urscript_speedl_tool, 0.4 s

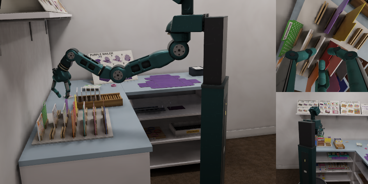R -431 425 1594, -2 98 18, 99 -1 16, 33, tips 0 -25 152, 22 13 152, -21 12 152. Base. Camera 603, -1 26 97, 100 4 0

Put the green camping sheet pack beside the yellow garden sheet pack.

speedl(in_tool([-0.006, 0.000, 0.020, 0.00, 0.00, 0.00]), a=5)
rq_move(198)
set_thumb([0.000, 0.002, 0.000])
set_index([0.000, 0.000, 0.000])
set_middle([0.000, 0.000, 0.000])
set_base([0.000, 0.000, 0.000])
